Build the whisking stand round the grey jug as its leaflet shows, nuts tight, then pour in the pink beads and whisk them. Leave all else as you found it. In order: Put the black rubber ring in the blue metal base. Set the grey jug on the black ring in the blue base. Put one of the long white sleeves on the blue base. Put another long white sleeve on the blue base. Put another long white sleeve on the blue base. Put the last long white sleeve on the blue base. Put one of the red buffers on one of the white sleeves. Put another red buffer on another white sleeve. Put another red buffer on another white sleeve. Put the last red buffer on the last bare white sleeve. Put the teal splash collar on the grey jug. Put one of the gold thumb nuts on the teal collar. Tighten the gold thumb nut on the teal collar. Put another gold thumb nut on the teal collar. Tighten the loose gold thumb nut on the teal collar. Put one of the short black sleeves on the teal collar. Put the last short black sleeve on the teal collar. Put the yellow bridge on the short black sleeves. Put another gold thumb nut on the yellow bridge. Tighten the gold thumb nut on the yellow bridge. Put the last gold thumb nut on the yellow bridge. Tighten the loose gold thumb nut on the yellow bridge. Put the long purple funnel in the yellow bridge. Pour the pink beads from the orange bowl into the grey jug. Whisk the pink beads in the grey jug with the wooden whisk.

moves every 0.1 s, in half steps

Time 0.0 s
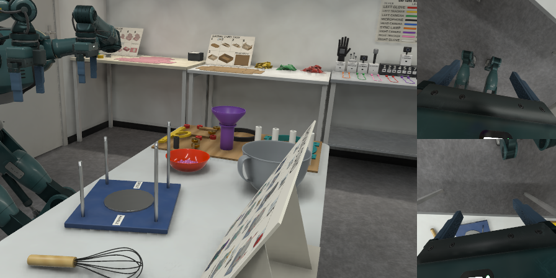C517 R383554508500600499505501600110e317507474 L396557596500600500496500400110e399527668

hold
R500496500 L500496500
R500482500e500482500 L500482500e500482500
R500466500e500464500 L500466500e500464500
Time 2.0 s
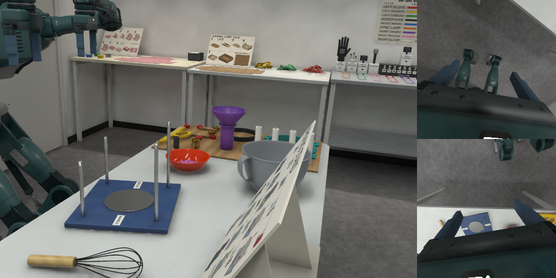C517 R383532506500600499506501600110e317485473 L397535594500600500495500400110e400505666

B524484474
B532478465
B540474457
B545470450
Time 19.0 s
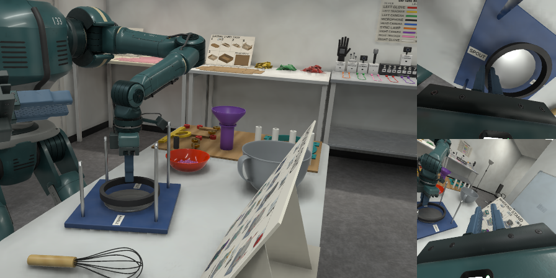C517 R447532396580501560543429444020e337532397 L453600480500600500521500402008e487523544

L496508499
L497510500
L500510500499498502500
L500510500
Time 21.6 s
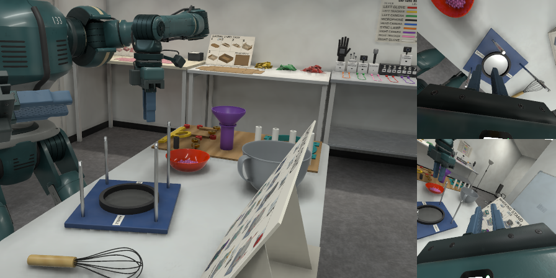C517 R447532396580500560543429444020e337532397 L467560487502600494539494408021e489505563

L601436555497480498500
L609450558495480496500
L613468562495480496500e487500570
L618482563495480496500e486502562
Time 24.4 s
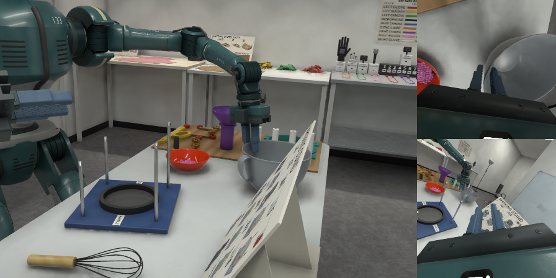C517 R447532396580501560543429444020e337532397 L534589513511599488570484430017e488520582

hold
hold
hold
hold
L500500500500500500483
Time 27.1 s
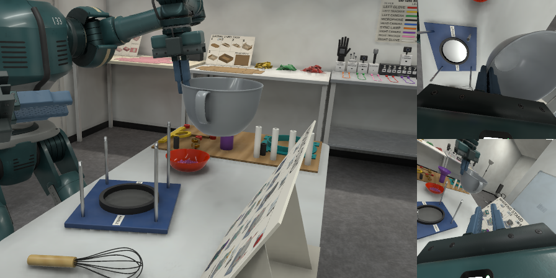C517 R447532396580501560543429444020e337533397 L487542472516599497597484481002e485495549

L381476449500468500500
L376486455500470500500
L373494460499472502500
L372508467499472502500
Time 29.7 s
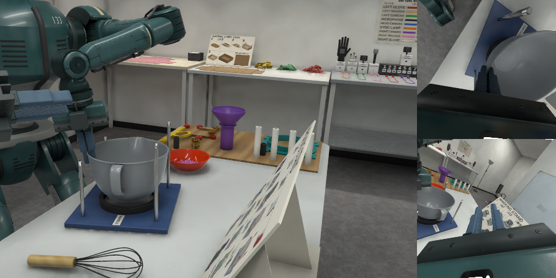C517 R447532396580501560543429444020e337532397 L435581460515599502597485517002e472506516

L500510500
L500510500
L500510500
L500510500
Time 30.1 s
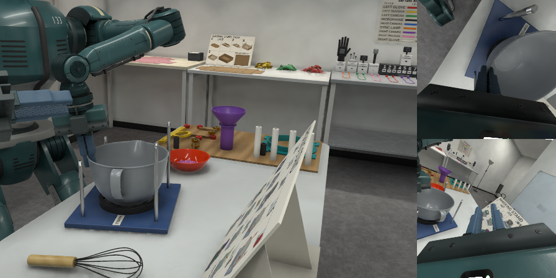C517 R447532396580501560543429444020e337532397 L435584460515599502597485517002e472507516

L500510500
L500508500
hold
hold
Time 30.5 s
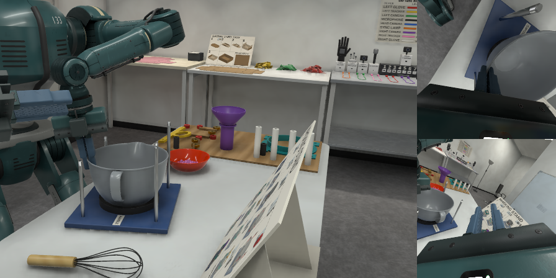C517 R447532396580501560543429444020e337532397 L435585460515599502597484517002e472508515

hold
L500500500
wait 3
L500500500500500500514
L500500500500500500513
hold
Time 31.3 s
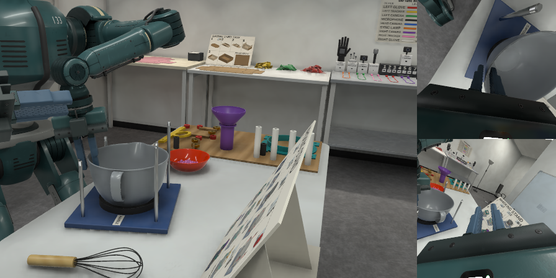C517 R447532396580501560543429444020e337532397 L435585460515599502597485517015e472508515

hold
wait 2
L497482500499500502517
L494462501
L496436502497500500500
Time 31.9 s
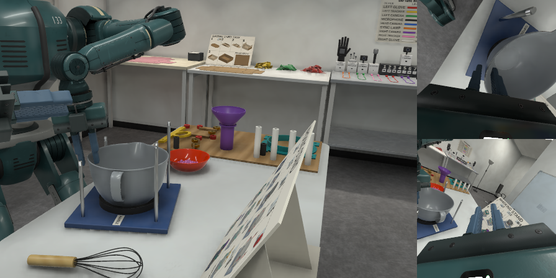C517 R447532396580501560543429444020e337532397 L435581460515599501597485517025e473506516

L500422510497500500500
L521418528496500499500
L546428549493500500500
L569444569489500502500
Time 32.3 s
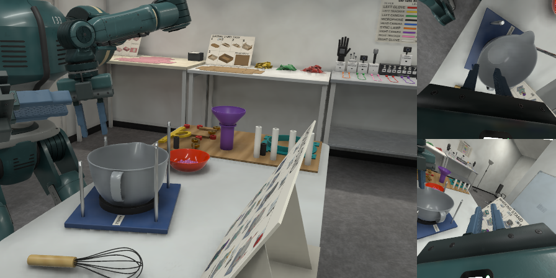C517 R447532396580500560543429444020e337532397 L439565465515599498597486518032e477497526

L582462581487500500500
L591476585487500500500
L593484586487500500500e531510650
L596494586486500499500e515518654
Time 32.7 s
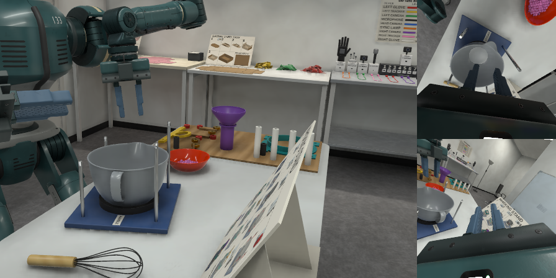C517 R447532396580501560543429444020e337532397 L458558483514598487598489519032e487497556

L594498585486500499500e501528653
L596500586484500501500e485538654
L597504584484500501500e471542646
L597506584483500500500
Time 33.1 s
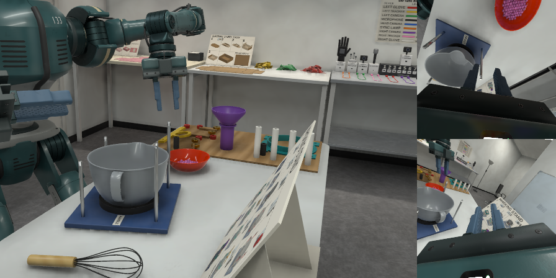C517 R447532396580501560543429444020e337532397 L479558500513596476598492520032e484504588

L595508583483500500500
L595510583484500501500
L596512582484500501500
L596512582483500500500
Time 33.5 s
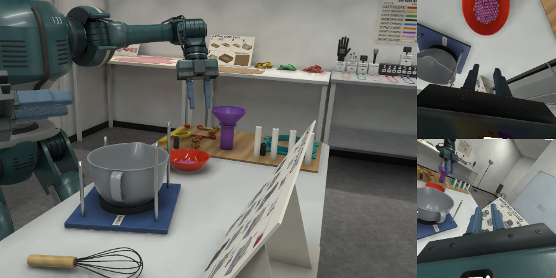C517 R447532396580501560543429444020e337532397 L499560517512593464598495521032e474513611

L598512583484500498500
L598516583486500499500
L597518580486500499500
L597518580486500499500
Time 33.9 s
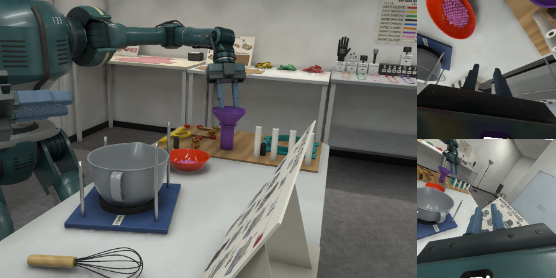C517 R447532396580501560543429444020e337532397 L520564535512588454598498521032e466517619

L597520580486500499500
L600524577486500499500
L599528574488500499500
L594532568491500498500e536498462
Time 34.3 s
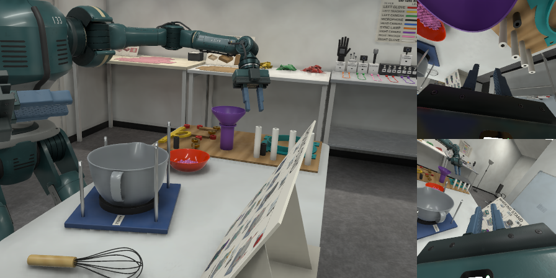C517 R447532396580501560543429444020e337532397 L541569551512583445598500521032e468518617

L584534555493500500500e542498454
L563534532e539502454
L539532511e529506464
L517520500e514504481
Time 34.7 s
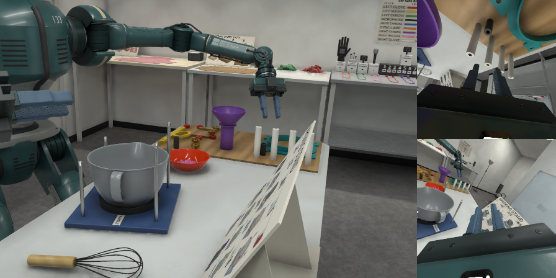C517 R447532396580501560543429444020e337532397 L555576559511581442598501521032e476518608

L506506499
hold
hold
hold
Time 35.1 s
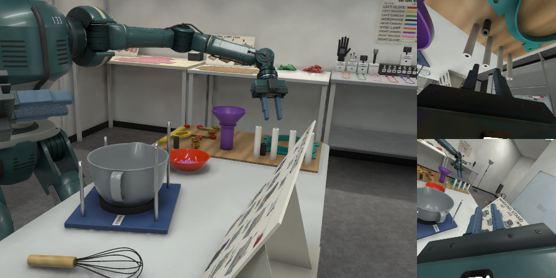C517 R447532396580501560543429444020e337532397 L556576559512581442598501521032e476518607

hold
L502508491498498499500
L504518481
L506530472
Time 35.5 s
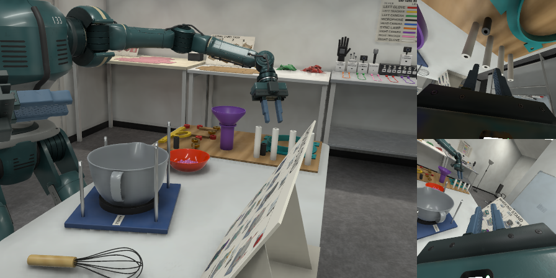C517 R447532396580501560543429444020e337532397 L556579556513580442598500522032e477519606

L508534469501500498500
L508532473
L504526481
L502514491
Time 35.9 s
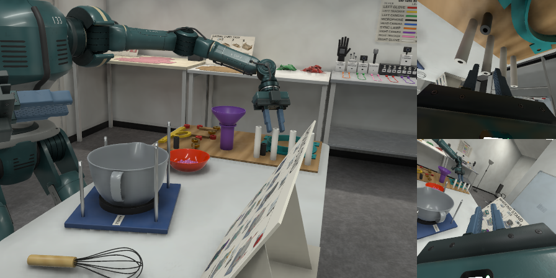C517 R447532396580501560543429444020e337532397 L557585551513581442598500522032e479521602

hold
L500500500
hold
L500500500500500500467
hold
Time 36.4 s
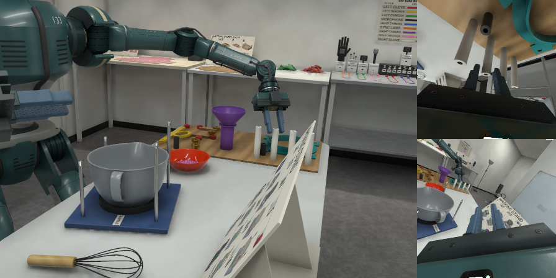C517 R447532396580501560543429444020e337532397 L557585551513581442598500522025e479521602

hold
hold
hold
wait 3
L500480500
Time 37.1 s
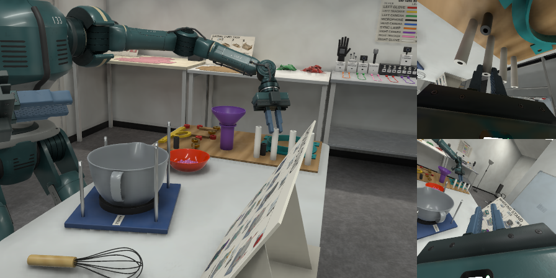C517 R447532396580501560543429444020e337532397 L557585551513581442598500522018e479521602

L500456500
L496424495500504500500
L491404486500510500500
L475394464500518500500
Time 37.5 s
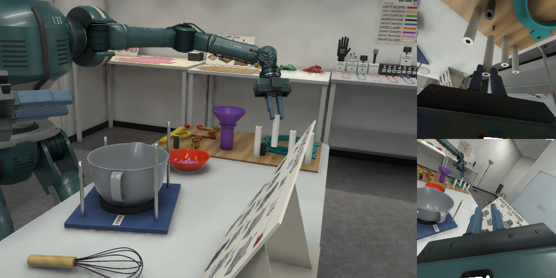C517 R447532396580501560543429444020e337532397 L556571550512581442598499519018e478517604

L455400439499524502500
L441412419500530500500e503468492
L432426407500534500500
L427438401500536500500
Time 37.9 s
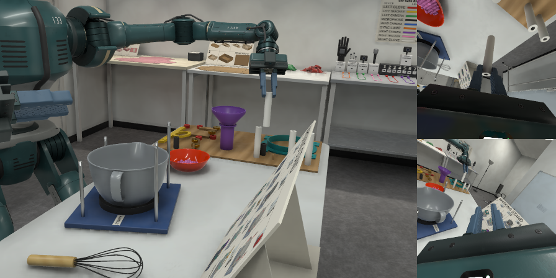C517 R447532396580501560543429444020e337532397 L545552534500581441600499499018e478511603

L425448397499536502500
L422454394499538502500
L421458391499540502500
L421462391500542500500e524474438
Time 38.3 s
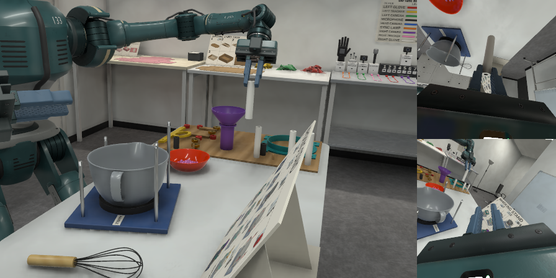C517 R447532396580501560543429444020e337532397 L528542512483581443596500471018e482507595

L422468394500542500500e523470430
L420470393500542500500
L420472393500540500500
L421474391500540500500
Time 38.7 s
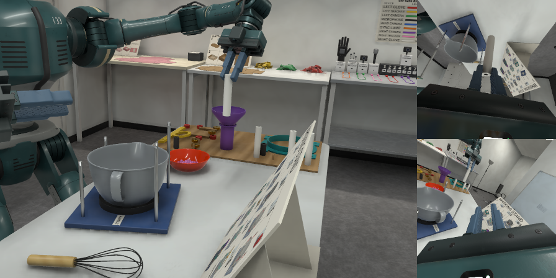C517 R447532396580501560543429444020e337532397 L511535490467581452583500444018e487502578

L423478393500538500500
L423484393499538502500
L421486391497536500500e495486389
L422490390498532499500e486484382
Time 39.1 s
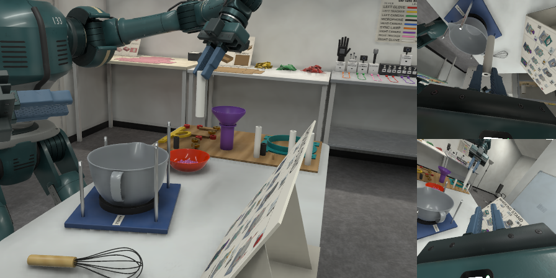C517 R447532396580501560543429444020e337532397 L494531467454581462564500423018e487499556

L423492393500530500500
L426502395500526500500
L435512407500520500500
L455522434498512499500
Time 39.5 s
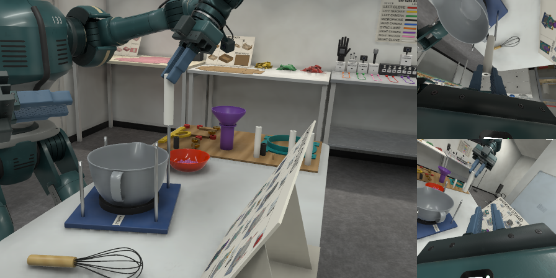C517 R447532396580501560543429444020e337532397 L478532446448581472548501412018e480499531

L473528463
L492518484
L498506496
L500500500500500500500
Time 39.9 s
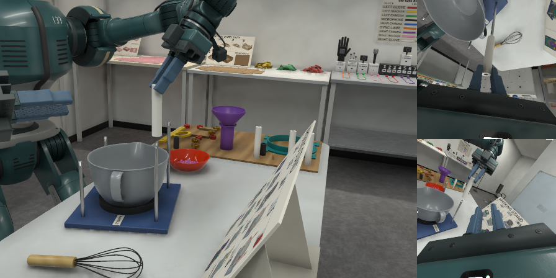C517 R447532396580501560543429444020e337532397 L474535441448581473546500411018e478501527

hold
hold
L500506500
L501510498
L501512498
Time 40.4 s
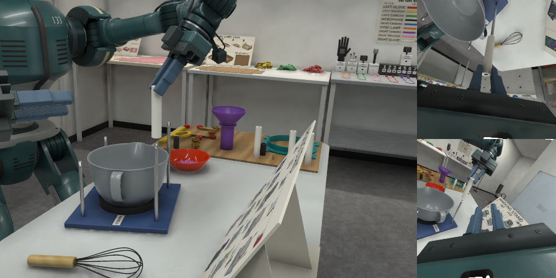C517 R447532396580501560543429444020e337532397 L474537441448581473546500411018e478502527

L500510500
L500510500
L500510500500500503500
L500510500
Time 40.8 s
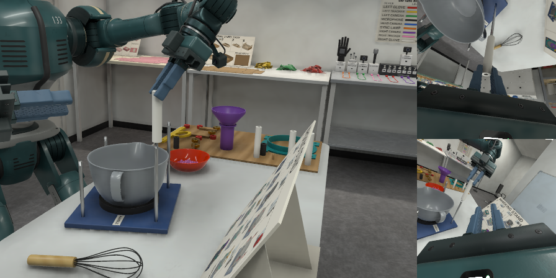C517 R447532396580501560543429444020e337532397 L474539440447581473546500411018e479503527

L500510500500500500500
L500510500
L500508500
L500506500
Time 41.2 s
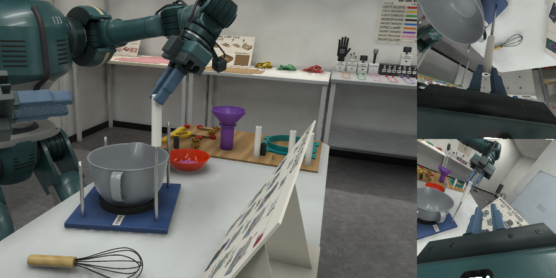C517 R447532396580501560543429444020e337532397 L474541440447581473546500411018e479504527

hold
hold
hold
L500512500
L500530500
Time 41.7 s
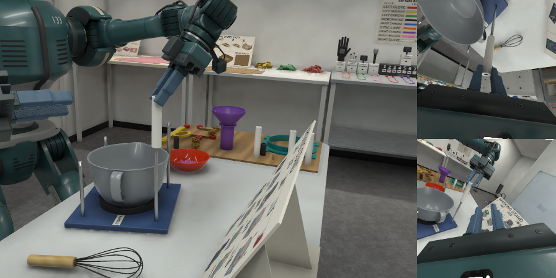C517 R447532396580501560543429444020e337532397 L474542440447581473546500411018e479504527

L500554500
L502570501
L502582501e506532502
L500586500
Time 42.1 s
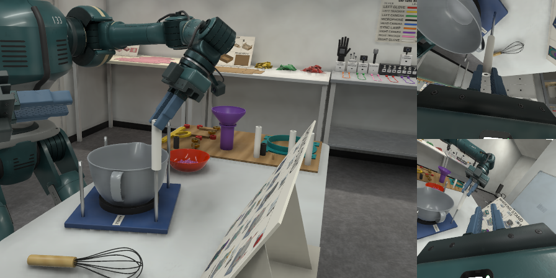C517 R447532396580501560543429444020e337532397 L474556440447580473546500411018e481511528

L500588500
L502586501
L500584503
L500578503
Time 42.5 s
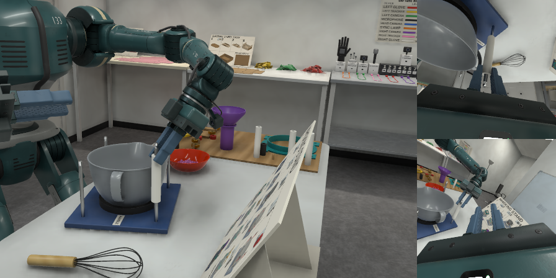C517 R447532396580501560543429444020e337532397 L474574440447580473546500411018e481520527

L502560501
L502542501
L502520501
L502506501
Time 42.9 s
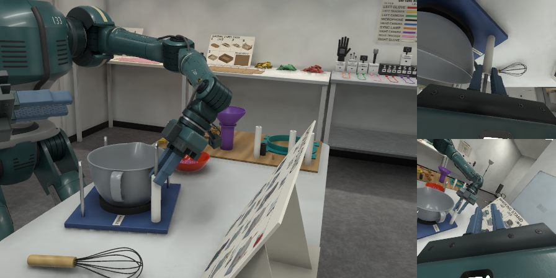C517 R447532396580501560543429444020e337532397 L474584440447580473546500411018e480525526

hold
hold
L500500503500500500515
L500500503500500500513
hold
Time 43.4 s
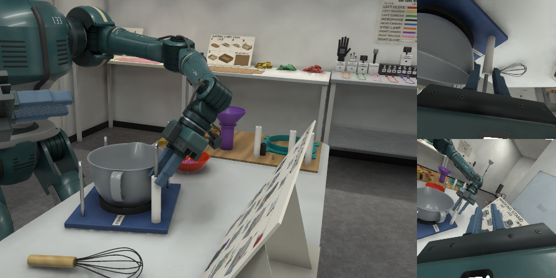C517 R447532396580501560543429444020e337532397 L474584441447581473546500411031e480525527

hold
hold
hold
L500478500
L503454502501500498500
